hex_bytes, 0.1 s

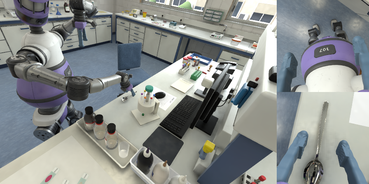R 10 663 851, 32 87 38, 77 0 -64, 54. L -315 314 881, 0 100 0, 10 0 -99, 100. Camera 1609, 7 61 79, 99 -11 0

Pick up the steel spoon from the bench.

78A8007AC80E8007E676A800800800800800800000
